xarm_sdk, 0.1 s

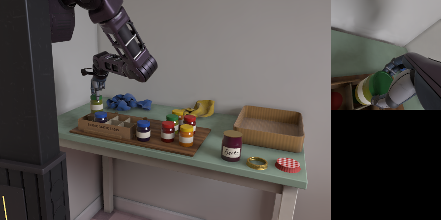R 462 41 943, 0 0 -100, 78 63 0, 45, tips 13 9 105, 20 67 105, 5 67 105, -8 35 48, -18 34 43. Base. Camera -751 -594 1315, 92 24 -30, 26 -97 3
arm.set_servo_cartesian([462.4, 41.2, 943.3, 179.9, 0.1, 128.8])
arm.set_gripper_position(478)
arm.move_thumb(13.2, 8.9, 104.7)
arm.move_index(19.7, 66.9, 105.1)
arm.move_middle(4.6, 66.9, 105.4)
arm.move_ring(-8.2, 34.5, 48.0)
arm.move_little(-18.1, 34.3, 43.4)
base.move(0.0, 0.0, 0.0)

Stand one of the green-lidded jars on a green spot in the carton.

arm.set_servo_cartesian([461.8, 42.3, 927.5, 179.6, 0.4, 128.8])
arm.set_gripper_position(323)
arm.move_thumb(14.1, 32.7, 100.7)
arm.move_index(18.8, 55.2, 103.3)
arm.move_middle(4.9, 54.2, 102.2)
arm.move_ring(-8.3, 34.2, 48.5)
arm.move_little(-17.8, 34.3, 43.4)
base.move(-0.2, -0.1, 0.0)
